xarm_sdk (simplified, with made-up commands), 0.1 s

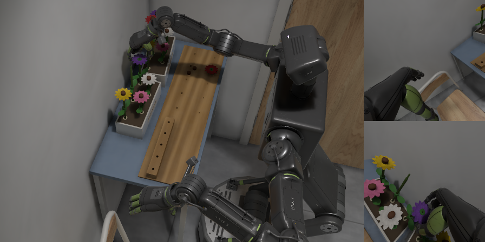R 641 -219 994, -2 0 -100, 94 34 -2, 38, tips 15 12 124, 15 86 125, 6 44 64, -10 42 57, -22 41 53. L 382 448 1071, 0 0 -100, -100 0 0, 96, tips 15 12 123, 21 -106 124, 4 -106 125, -13 -107 122, -28 -104 102. Base. Camera 221 992 2254, 11 -60 -80, -97 -25 5
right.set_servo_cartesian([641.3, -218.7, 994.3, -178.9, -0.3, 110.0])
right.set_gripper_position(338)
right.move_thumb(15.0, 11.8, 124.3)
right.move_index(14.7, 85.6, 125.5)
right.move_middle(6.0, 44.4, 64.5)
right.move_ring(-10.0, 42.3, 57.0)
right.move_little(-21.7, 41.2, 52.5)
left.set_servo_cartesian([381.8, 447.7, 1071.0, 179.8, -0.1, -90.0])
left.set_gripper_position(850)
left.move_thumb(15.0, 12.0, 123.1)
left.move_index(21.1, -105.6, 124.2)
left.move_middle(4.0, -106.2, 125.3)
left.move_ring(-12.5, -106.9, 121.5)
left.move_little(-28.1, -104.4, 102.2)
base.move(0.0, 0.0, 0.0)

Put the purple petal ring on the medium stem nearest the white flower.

right.set_servo_cartesian([641.7, -218.8, 992.0, -178.7, -0.3, 109.7])
right.set_gripper_position(314)
right.move_thumb(15.0, 12.3, 124.4)
right.move_index(14.7, 85.1, 125.5)
right.move_middle(6.0, 44.5, 64.5)
right.move_ring(-10.1, 41.7, 57.5)
right.move_little(-21.3, 40.8, 53.2)
left.set_servo_cartesian([381.8, 447.9, 1070.9, 179.8, -0.2, -90.0])
base.move(-0.1, 0.0, 0.0)
